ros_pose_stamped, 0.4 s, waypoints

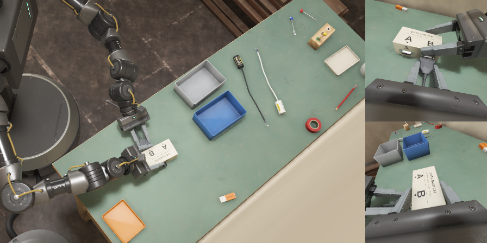R 655 -349 45, 71 51 -48, 58 -81 1, 70. L 606 -293 23, 50 -68 -53, -81 -59 0, 31. Camera 553 -920 1680, 11 40 -91, 98 8 15
right_pose: {position: {x: 0.6547, y: -0.3487, z: 0.0454}, orientation: {x: -0.819, y: -0.265, z: -0.485, w: 0.154}}
right_gripper: {position: 0.0698}
left_pose: {position: {x: 0.6062, y: -0.2925, z: 0.0229}, orientation: {x: 0.780, y: -0.399, z: 0.430, w: 0.219}}
left_gripper: {position: 0.0314}

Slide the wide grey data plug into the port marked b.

right_pose: {position: {x: 0.6505, y: -0.3414, z: 0.0453}, orientation: {x: -0.820, y: -0.264, z: -0.482, w: 0.162}}
right_gripper: {position: 0.0598}
left_pose: {position: {x: 0.6153, y: -0.3046, z: 0.0226}, orientation: {x: 0.780, y: -0.397, z: 0.432, w: 0.219}}
left_gripper: {position: 0.0000}
